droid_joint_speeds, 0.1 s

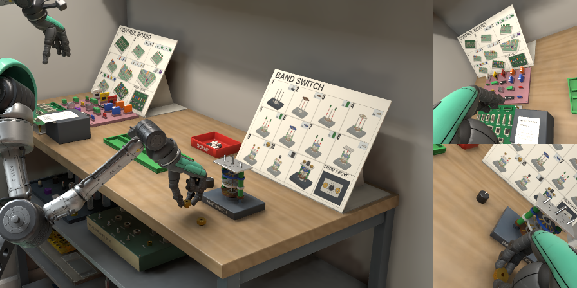R joints -25 19 81 123 55 -89 -11, 181 -609 879, 0 0 -100, 83 -55 0, 13, tips 15 34 124, 24 61 125, 6 63 125, -10 40 58, -21 41 53. L joints 121 13 -81 90 -105 95 -105, 506 -67 1127, 0 0 -100, -100 0 0, 96, tips 15 12 123, 21 -106 124, 4 -106 125, -13 -107 122, -28 -104 102. Torso joints 210. Base. Camera -1091 -1107 1525, 89 30 -34, 32 -95 1

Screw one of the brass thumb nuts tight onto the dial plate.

[-0.04, 0.49, 0.39, -0.10, 0.49, -0.46, -0.07, 1.00, 0.000, 0.000, 0.000, 0.000, 0.000, 0.000, 0.000, 0.000, 0.000, -0.005, 0.008, -0.013, -0.002, 0.004, -0.012, 0.00, 0.00, 0.00, 0.00, 0.00, 0.00, 0.00, 0.00, 0.000, 0.000, 0.000, 0.000, 0.000, 0.000, 0.000, 0.000, 0.000, 0.000, 0.000, 0.000, 0.000, 0.000, 0.000, 0.000, 0.000, 0.000, 0.00]
